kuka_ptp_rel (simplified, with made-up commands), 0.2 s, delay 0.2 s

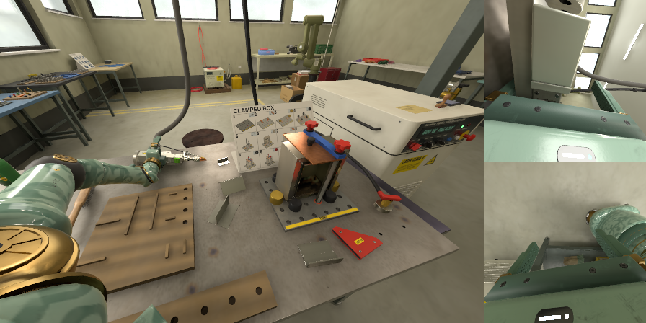R joints 41 134 -53 134 -86 63 -75, 266 -480 150, -2 0 -100, -91 42 1, 110. L joints 67 75 -99 62 -26 -55 71, 543 767 70, 74 67 -3, 13 -11 99, 109. Torso joints 210. Base. Head 33 37. Camera 196 47 507, 67 44 -60, 55 -84 0

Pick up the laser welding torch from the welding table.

R: PTP_REL {A1 0.02, A2 -0.01, A3 -0.08, A4 -0.05, A5 0.02, A6 -0.03, A7 -0.08}
L: PTP_REL {A1 0.00, A2 0.10, A3 0.06, A4 0.21, A5 0.08, A6 -0.08, A7 -0.14}
L: GRIP(110.0)
